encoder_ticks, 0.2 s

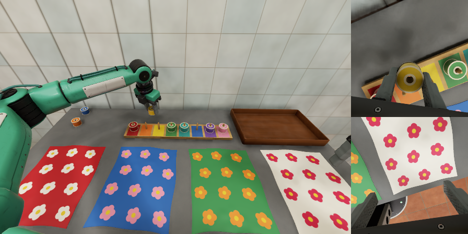R joints 140 76 -122 123 -72 98 -135, 426 -390 211, 0 0 -100, 0 -100 0, 110. L joints 90 44 -85 92 84 -85 25, 674 240 103, 18 -6 -98, -39 -92 -2, 40. Torso joints 522. Base. Head 11 39. Camera 139 16 524, 76 15 -63, 20 -98 0
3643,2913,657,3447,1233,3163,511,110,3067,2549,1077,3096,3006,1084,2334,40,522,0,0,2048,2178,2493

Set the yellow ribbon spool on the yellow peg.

3643,2913,657,3447,1233,3163,512,110,3059,2548,1080,3150,3005,1085,2331,35,522,0,0,2048,2178,2493
